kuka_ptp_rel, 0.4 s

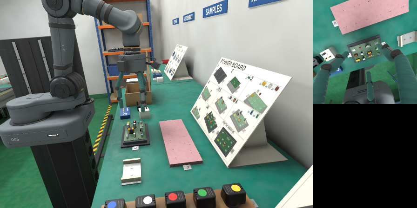R joints -95 10 2 117 -24 74 131, 86 411 129, 5 -4 -100, 91 42 3, 101. Torso joints 664. Base. Camera 775 440 396, -93 7 -36, 10 99 -7

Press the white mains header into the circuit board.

PTP_REL {A1 -5.00, A2 1.04, A3 5.46, A4 5.22, A5 -0.03, A6 -9.87, A7 13.73}
GRIP(48.9)
